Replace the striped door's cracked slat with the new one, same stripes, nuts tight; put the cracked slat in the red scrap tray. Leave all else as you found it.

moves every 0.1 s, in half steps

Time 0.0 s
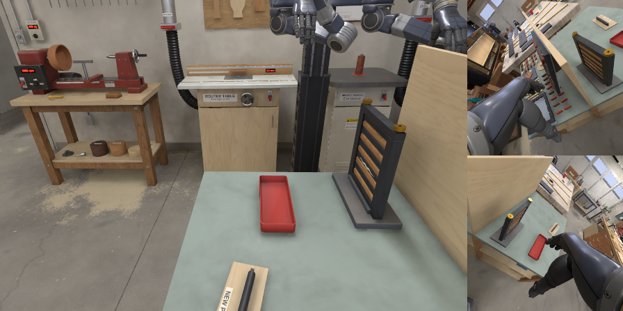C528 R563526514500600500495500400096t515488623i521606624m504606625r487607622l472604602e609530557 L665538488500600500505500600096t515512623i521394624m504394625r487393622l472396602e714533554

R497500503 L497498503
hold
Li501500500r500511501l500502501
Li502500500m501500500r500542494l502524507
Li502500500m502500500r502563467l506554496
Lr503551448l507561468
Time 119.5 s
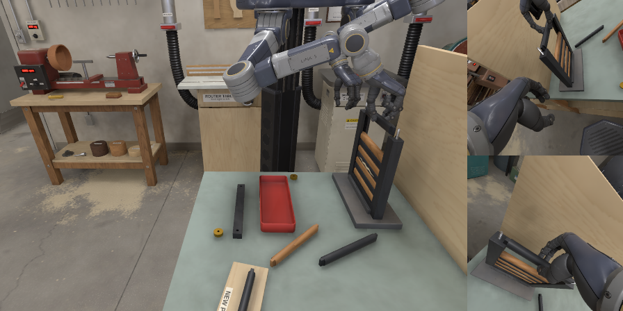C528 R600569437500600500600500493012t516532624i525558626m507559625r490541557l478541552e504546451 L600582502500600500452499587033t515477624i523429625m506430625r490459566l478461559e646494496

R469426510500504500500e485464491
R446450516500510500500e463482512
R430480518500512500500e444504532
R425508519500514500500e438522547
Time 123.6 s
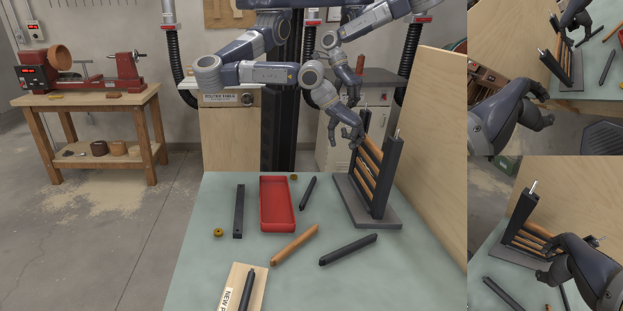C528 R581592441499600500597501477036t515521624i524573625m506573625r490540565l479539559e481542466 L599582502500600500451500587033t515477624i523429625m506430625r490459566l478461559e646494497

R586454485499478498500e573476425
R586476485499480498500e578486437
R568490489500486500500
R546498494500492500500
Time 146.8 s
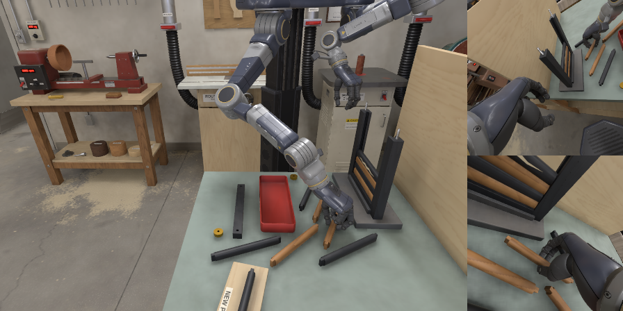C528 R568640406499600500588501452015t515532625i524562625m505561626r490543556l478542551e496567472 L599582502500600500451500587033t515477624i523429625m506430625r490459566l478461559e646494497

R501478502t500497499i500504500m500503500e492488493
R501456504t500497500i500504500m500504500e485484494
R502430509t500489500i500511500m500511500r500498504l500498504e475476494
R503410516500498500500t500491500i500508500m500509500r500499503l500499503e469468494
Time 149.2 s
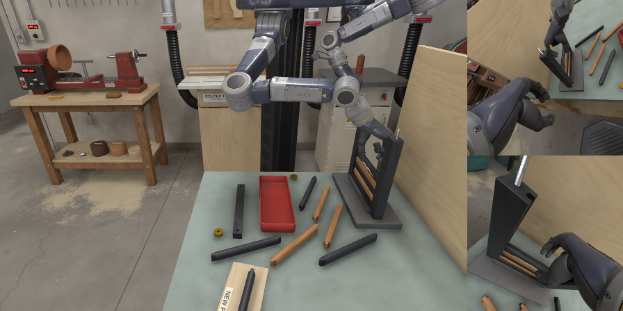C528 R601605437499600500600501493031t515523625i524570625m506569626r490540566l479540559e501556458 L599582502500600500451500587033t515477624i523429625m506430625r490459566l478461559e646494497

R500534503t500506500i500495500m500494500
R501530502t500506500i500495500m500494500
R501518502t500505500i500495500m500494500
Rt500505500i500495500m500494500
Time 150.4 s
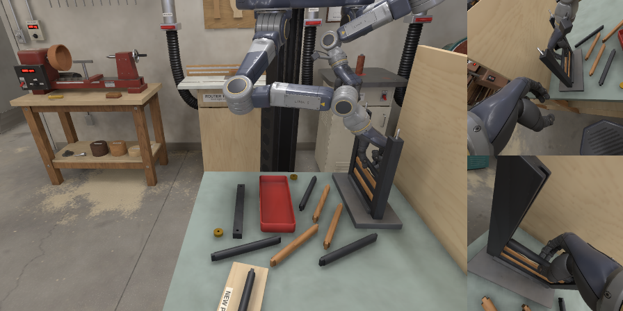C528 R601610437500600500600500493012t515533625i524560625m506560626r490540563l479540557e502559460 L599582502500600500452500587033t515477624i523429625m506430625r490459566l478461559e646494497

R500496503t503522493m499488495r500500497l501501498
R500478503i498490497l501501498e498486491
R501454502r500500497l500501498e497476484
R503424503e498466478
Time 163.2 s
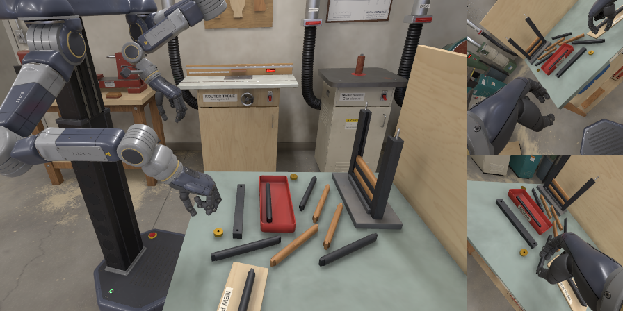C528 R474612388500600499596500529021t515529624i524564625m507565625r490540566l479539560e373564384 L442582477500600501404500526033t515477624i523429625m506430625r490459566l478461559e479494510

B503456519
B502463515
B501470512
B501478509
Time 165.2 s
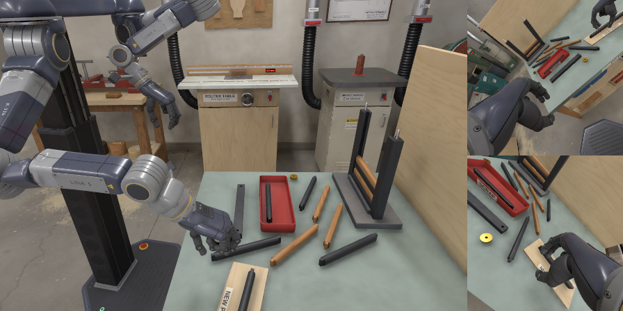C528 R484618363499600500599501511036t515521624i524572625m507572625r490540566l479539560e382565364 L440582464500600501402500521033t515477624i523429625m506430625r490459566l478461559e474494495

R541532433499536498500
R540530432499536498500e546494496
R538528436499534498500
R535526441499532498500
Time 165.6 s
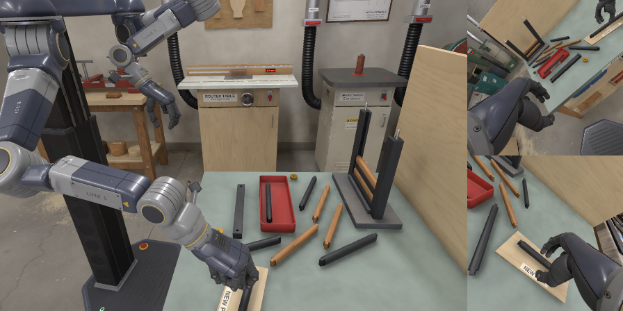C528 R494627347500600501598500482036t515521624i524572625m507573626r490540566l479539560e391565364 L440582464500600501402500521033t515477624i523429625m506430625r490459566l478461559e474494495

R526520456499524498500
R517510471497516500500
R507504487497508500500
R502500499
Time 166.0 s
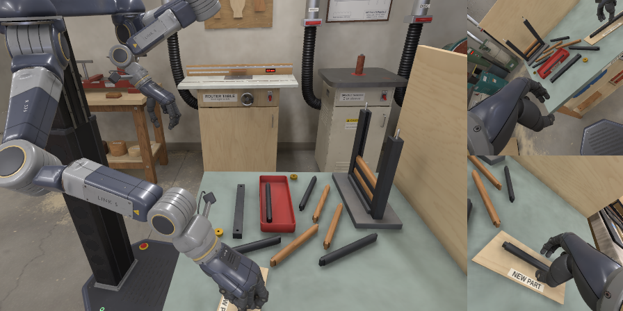C528 R498629341500600500596500472036t515521624i524572625m507573626r490540566l479539560e398564365 L440582464500600500402500521033t515477624i523429625m506430625r490459566l478461559e474494495

hold
hold
R503512503t500505500i500496500m500495500
R507530502i500495500
R504536502t500505500i500495500m500494500
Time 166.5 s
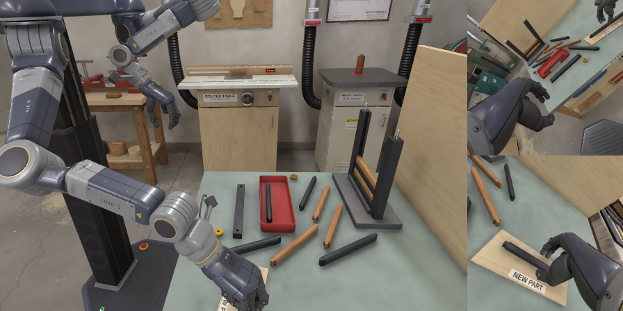C528 R499633341500600500596500472030t515524624i524569625m507569626r490540566l479539560e399565366 L440582464500600501402500521033t515477624i523429625m506430625r490459566l478461559e474494495

R500530503t500505500i500495500m500494500
R500516503t500504500i500495500m500494500
Rt500504500i500495500m500494500
Rt500504500i500495500m500494500
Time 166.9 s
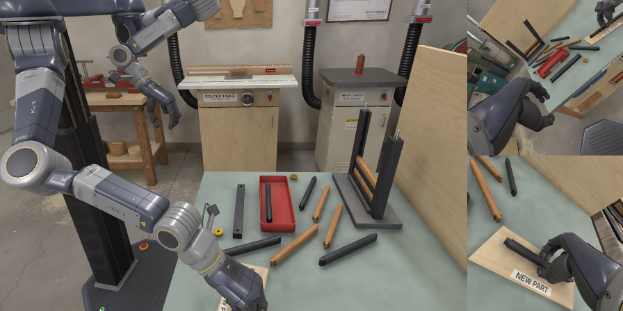C528 R499637341500600500596500472018t515529624i524563625m507562626r490540566l479539560e401566367 L440582464500600500402500521033t515477624i523429625m506430625r490459566l478461559e474494495

R497498503t500504500i500495500m500494500
Rt500500499i500495500m500499500
hold
Rt501510498i499497499m499495498r500500499l500500499
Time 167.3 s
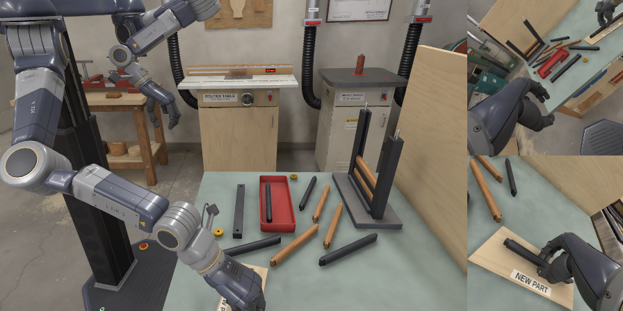C528 R499637341500600500596500472015t515529624i524559626m507560626r490540566l479539560e401566367 L440582464500600500402500521033t515477624i523429625m506430625r490459566l478461559e474494495

Rt502518495i498495497m499491496r500500497l501500498
Rt502523493i498492496m499489495l501500497
Rr500500497
R500494503i499490497r500500497l501500497
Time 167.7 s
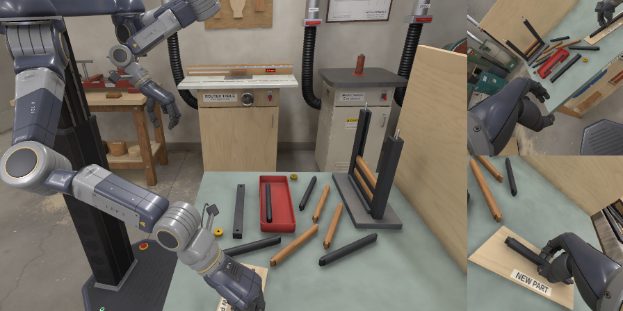C528 R499637341500600500596500472012t515532624i524559625m506559626r490540563l479539557e401566367 L440582464500600501402500521033t515477624i523429625m506430625r490459566l478461559e474494495

R500478503r500500497
R497456505500498500500r500500497l500501498e490486485
R494438515500494500500r500500497l500500498e482484481
R491428530500488500500e478486482
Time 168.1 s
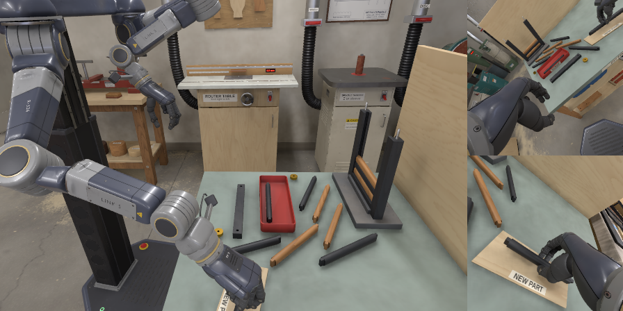C528 R499629342500600500596500474012t515532624i524559625m506559626r490540560l479539554e398564365 L440582464500600500402500521033t515477624i523429625m506430625r490459566l478461559e474494495

R488424548500478500500r500501498l500501498e475486484
R486424563500472500500e476486486
R484424569500470500500e479484486
R482422573500468500500r499501499l500501499e485482484
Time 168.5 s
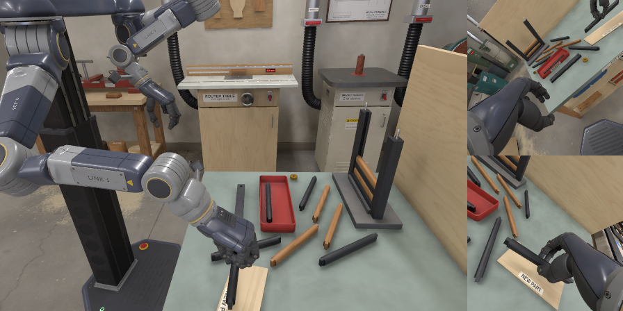C528 R496613354500600499600500492012t515532624i524559625m506559626r491541558l479540552e392561361 L440582464500600501402500521033t515477624i523429625m506430625r490459566l478461559e474494495

R482422576501466502500e489478483
R482422576501466502500e496476483
R482420573501468502500t501520493r500501499l500501499e502474483
R483420575500468500500e509472482
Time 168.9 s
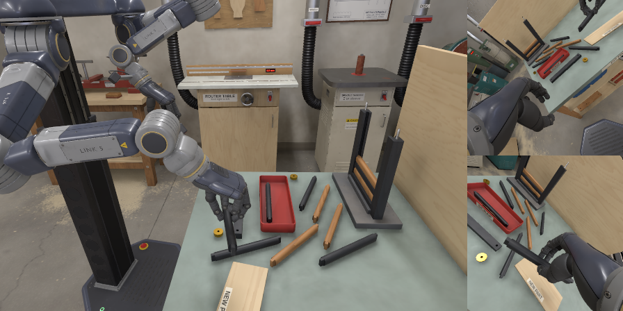C528 R492596370500600499599500517012t515532624i524559625m506559626r490541557l478541551e390556358 L440582464500600501402500521033t515477624i523429625m506430625r490459566l478461559e474494495

R483422575502466499500e515468483
R483422575503466500500
R483420575501468502500
R483422575500468500500
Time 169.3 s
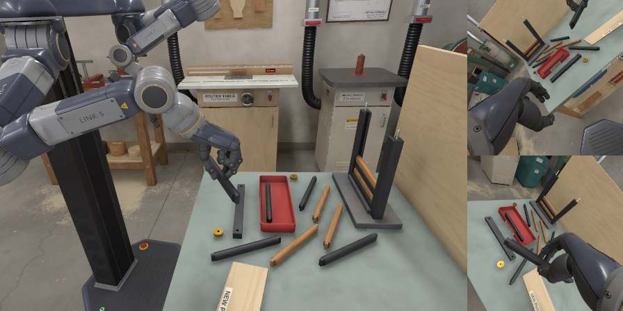C528 R488579386500600500591500541012t515532624i524559625m506559626r490542556l478542551e394549354 L440582464500600501402500521033t515477624i523429625m506430625r490459566l478461559e474494495

R483422575500468500500
R482422573501468502500e540458489
R482426571501470502500e541456490
R483432565500472500500e540462496
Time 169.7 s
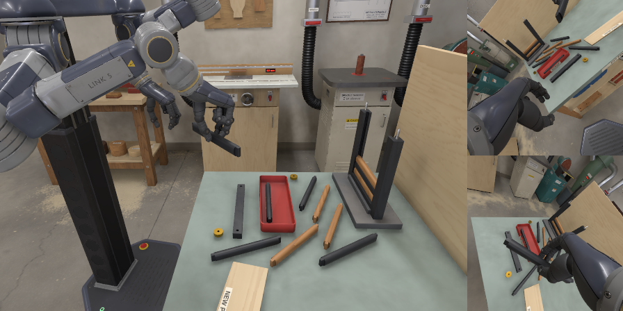C528 R485563401500600500579500561012t515532624i524559625m506559626r490542556l478542551e402541352 L440582464500600500402500521033t515477624i523429625m506430625r490459566l478461559e474494495

R487448551500478500500e533474499
R490464536500486500500e523480500
R494482518500492500500
hold
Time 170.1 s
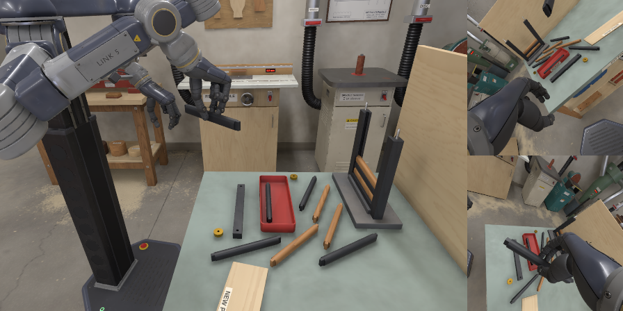C528 R483555409500600499571500570012t515532624i524559625m506559626r490542556l478542551e407536352 L440582464500600501402500521033t515477624i523429625m506430625r490459566l478461559e474494495

R498498501
hold
hold
B500505496
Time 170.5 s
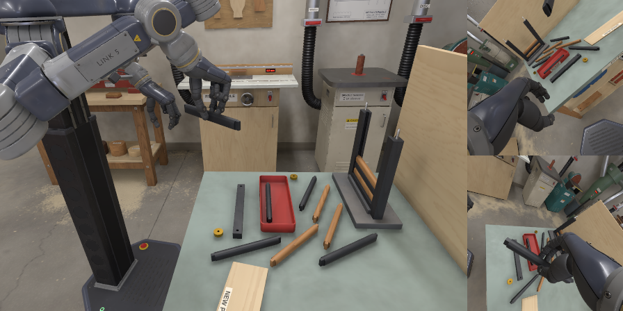C528 R483555409500600499571500570012t515532624i524559625m506559626r490542556l478542551e407536352 L440582464500600501402500521033t515477624i523429625m506430625r490459566l478461559e474494495

B500514488
R499498506500500500500 B500524479
B500533471
B500541464
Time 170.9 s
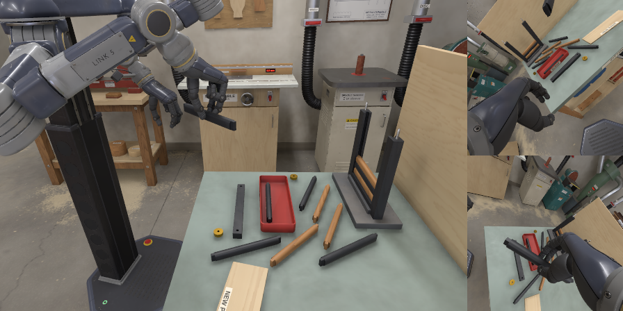C528 R481555411500600500575500566012t515532624i524559625m506559626r490542556l478542551e402536360 L441582469500600501404500527033t515477624i523429625m506430625r490459566l478461559e478494499

B500549457
B501555451
B502560446
B502564443
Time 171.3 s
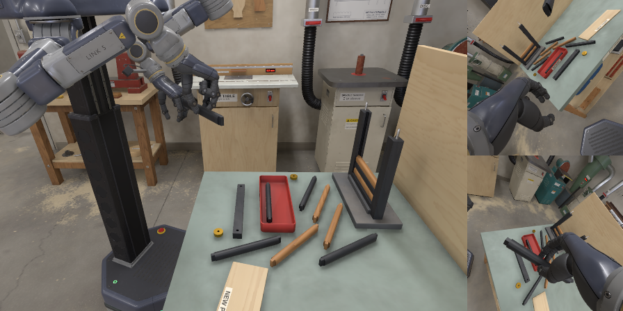C528 R477555419500600500583500556012t515532624i524559625m506559626r490542556l478542551e391536380 L444582481500600501408500539033t515477624i523429625m506430625r490459566l478461559e486494507

B502567441
L500500503 B502568440
B502567441
B502566442
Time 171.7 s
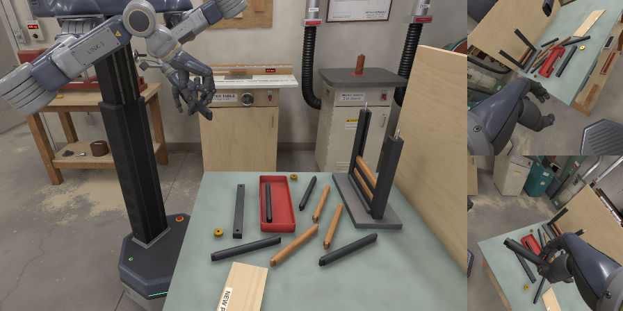C528 R473555432500600500592500539012t515532624i524559625m506559626r490542556l478542551e381536408 L454582499500600500418500557033t515477624i523429625m506430625r490459566l478461559e498494515

B502563444
B502558448
B501552454
B500545460
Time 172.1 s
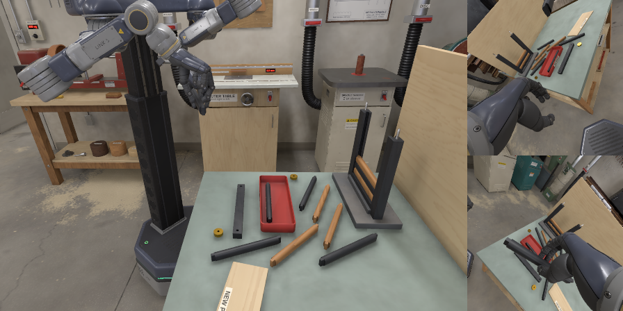C528 R472555442500600500597500523012t515532624i524559625m506559626r490542556l478542551e377536433 L464582512500600500428500569033t515477624i523429625m506430625r490459566l478461559e509494520

B500537467
B500528475
B500519483
B500510491
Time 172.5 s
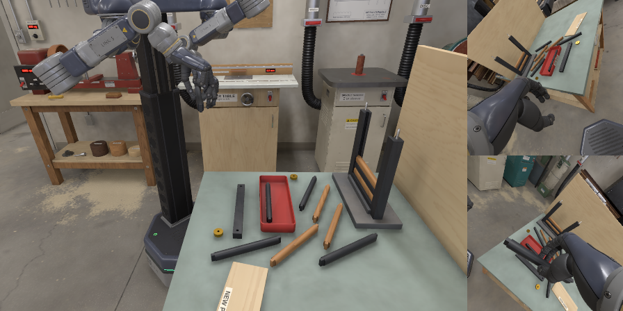C528 R472555448500600499599500515012t515532624i524559625m506559626r490542556l478542551e377536446 L469582518500600500434500575033t515477624i523429625m506430625r490459566l478461559e516494522

B501504497
B504506498
Ri497490496m500489495r500501499 B509512496
B515518494
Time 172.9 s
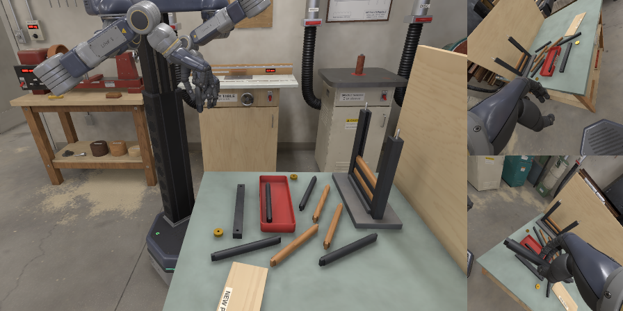C528 R472555447501600500599499514012t515532624i524559625m506559626r490542556l478542551e379536447 L471582517501600501434500576033t515477624i523429625m506430625r490459566l478461559e519494522

B519524492
B523530491
B527535489
B531539487
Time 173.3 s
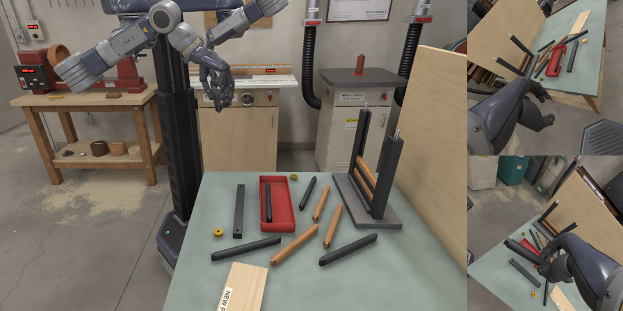C528 R487555447500600500599500512012t515532624i523558625m507558626r490543556l478542551e392536449 L487582517500600501436500577033t515477624i523429625m506430625r490459566l478461559e534494520

B534542485
B536546484
B539549483
B541552482
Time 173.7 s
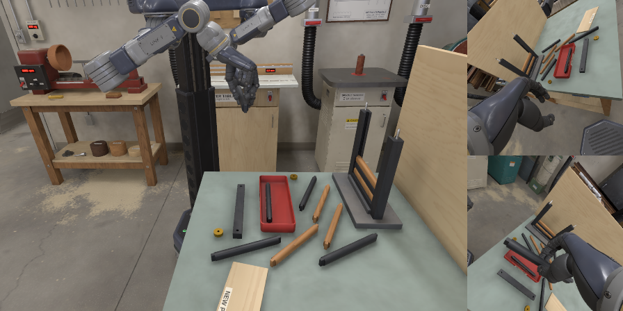C528 R506555445500600500600500507012t515532624i523558625m507558626r490543556l478542551e412536452 L509582515500600501440500580033t515477624i523429625m506430625r490459566l478461559e557494516

B543554482
B543555482
B544555481
B544555481
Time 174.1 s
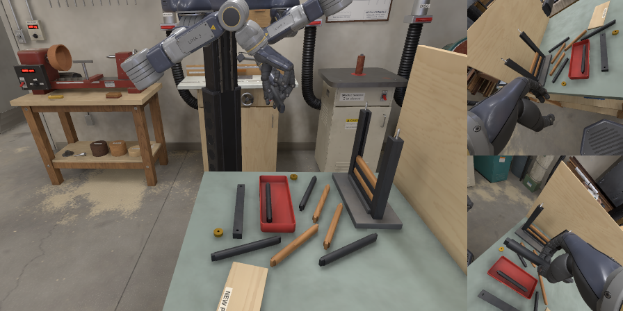C528 R527555442500600500600500502012t515532624i523558625m507558626r490543556l478542551e436536454 L534582512500600501444500583033t515477624i523429625m506430625r490459566l478461559e584494510

B544555481
B543554482
B541551483
B539549484
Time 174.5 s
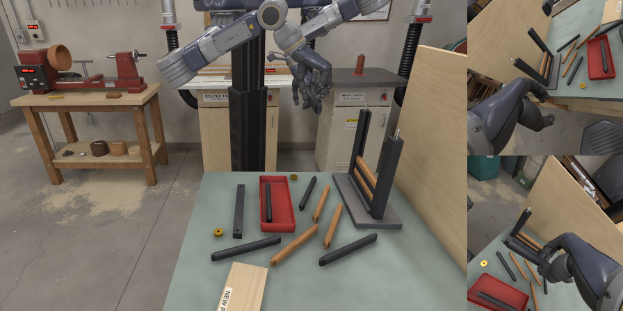C528 R551555438500600500600500496012t515532624i523558625m507558626r490543556l478542551e460536455 L561582507500600501449500586033t515477624i523429625m506430625r490459566l478461559e611494502

B536546484
B533542485
B530537487
B526533489
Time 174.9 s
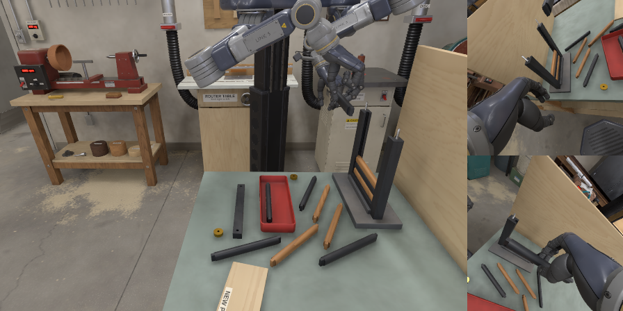C528 R572555433500600500600500491012t515532624i523558625m507558626r490543556l478542551e479536454 L586582501500600501454500589033t515477624i523429625m506430625r490459566l478461559e632494495

B522529491
B518523492
Ri499491497 B514517494
B509511496
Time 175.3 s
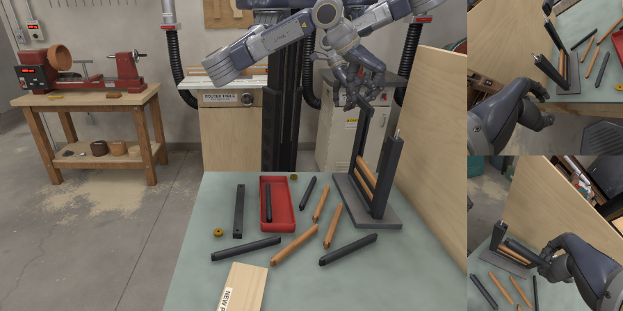C528 R582555430500600500599500488012t515532624i523558625m507558626r490543556l478542551e489536454 L598582498500600501456499590033t515477624i523429625m506430625r490459566l478461559e643494490

B504506498
hold
hold
hold
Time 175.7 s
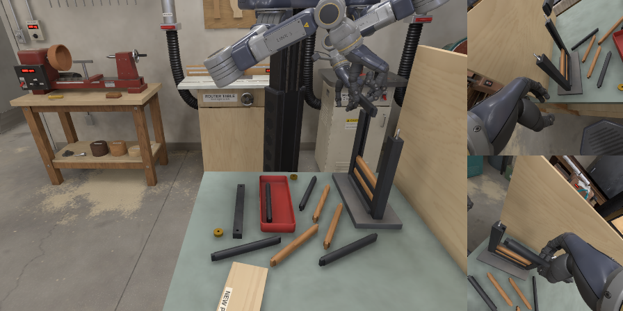C528 R582555430500600500599500488012t515532624i524559625m507559626r490543556l478542551e491536454 L599582498500600501456500590033t515477624i523429625m506430625r490459566l478461559e645494490

Rm498488494
hold
hold
hold
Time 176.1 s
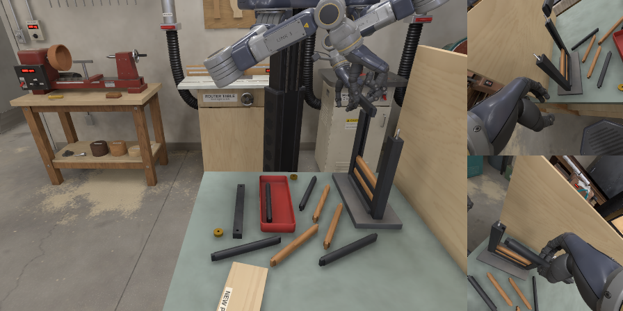C528 R583555429500600500599500488012t515532624i524559625m506558625r490543556l478542551e491536454 L599582497500600501456500590033t515477624i523429625m506430625r490459566l478461559e645494490

hold
R519496511499500506500
R542496517500498513500
R566508524502496522500
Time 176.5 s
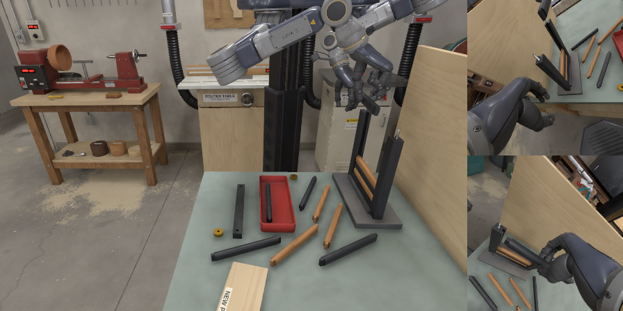C528 R586554431495600500599505489012t515532624i523559625m506558625r490543556l478542551e495533450 L598582497500600501456500590033t515477624i523429625m506430625r490459566l478461559e645494490

R579522528503496529500
R574542528501496533500e593458456
R554556523500496531500
R533554515500498523500
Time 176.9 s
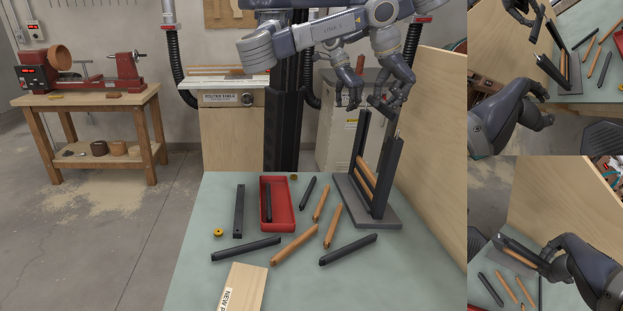C528 R600563436472596501596528492012t515532624i523559625m506558625r490543556l478542551e515525441 L599582497500600501456499590033t515477624i523429625m506430625r490459566l478461559e645494490

R515540509501498514500
R504522505
hold
hold
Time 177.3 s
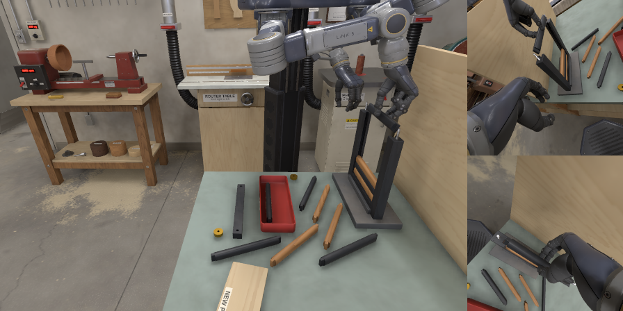C528 R602569437466594501594534493012t515532624i523559625m506558625r490543556l478542551e519526440 L599582497500600501456500590033t515477624i523429625m506430625r490459566l478461559e645494490

hold
hold
R500502503501500502500
R500508503
R500510503
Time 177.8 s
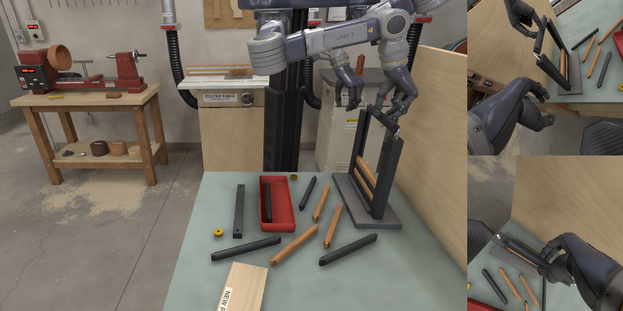C528 R602570437466594502594534493012t515532624i523559625m506558625r490543556l478542551e520527440 L599582497500600501456500590033t515477624i523429625m506430625r490459566l478461559e645494490

R500508503498500501500
R500504503
R501502504
R499502506
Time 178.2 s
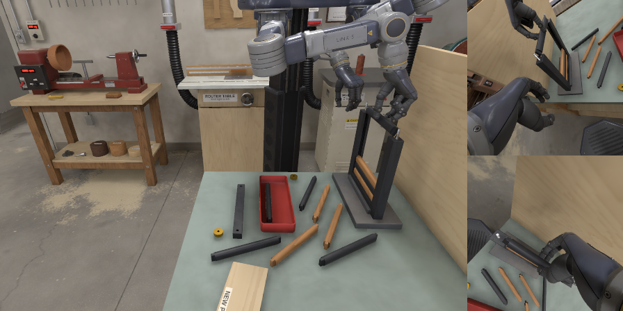C528 R602571436465594501593535493012t515532624i523559625m506558625r490543556l478542551e520527440 L599582497500600501456500590033t515477624i523429625m506430625r490459566l478461559e645494490

R499502508502500499500
R501500507503500500500
R499500506503500500500
R500502503504500499500
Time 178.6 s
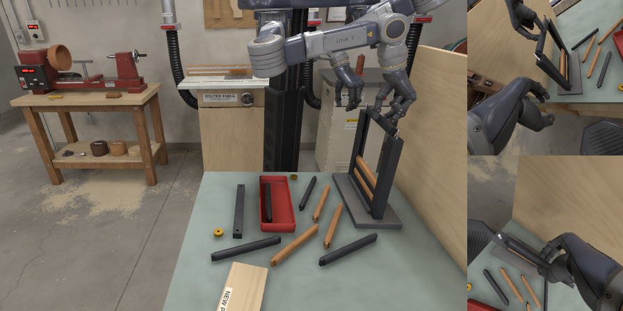C528 R602572437465594503593535494012t515532624i523559625m506558625r490543556l478542551e520528440 L599582497500600501456500590033t515477624i523429625m506430625r490459566l478461559e645494490

hold
R503502503
R504502502
R506502501
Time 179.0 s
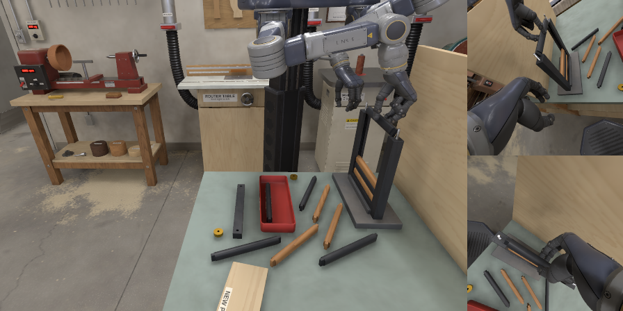C528 R602572437466594504594535494012t515532624i523559625m506558625r490543556l478542551e520528440 L599582497500600501456500590033t515477624i523429625m506430625r490459566l478461559e645494490

R504500502499498496500
R501496502499498486500
R496496501497500477500e454522514
R493498501497502471500
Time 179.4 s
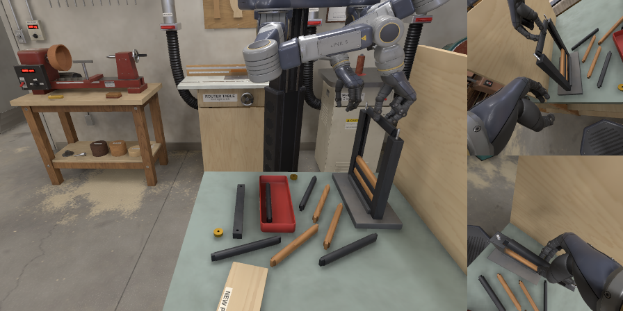C528 R603572437475597503597525495012t515532624i523558625m506558625r490543556l478542551e515531442 L599582497500600501456500590033t515477624i523429625m506430625r490459566l478461559e645494490

R491500502496500470500
R491502502496500473500t501520494m500489495
R491504502497500474500
R494506502498500481500
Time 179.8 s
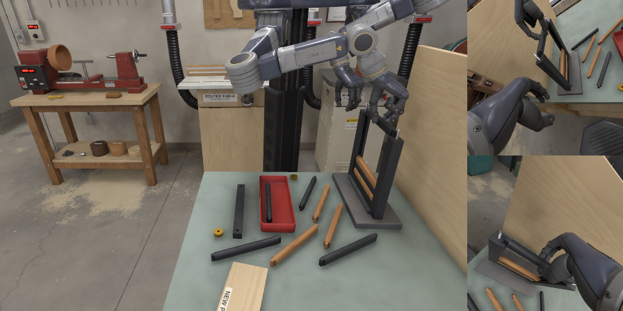C528 R602573437496600501600504494012t515532625i523558625m507558625r490543556l478542551e504541448 L599582497500600501456500590033t515477624i523429625m506430625r490459566l478461559e645494490

R497508503
R500508503
hold
hold
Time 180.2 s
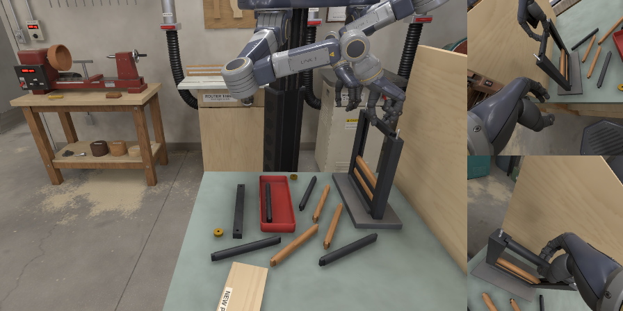C528 R601575437499600500600501494012t515532625i523558625m507558625r490543556l478542551e502543450 L599582497500600501456500590033t515477624i523429625m506430625r490459566l478461559e645494490

hold
hold
hold
hold
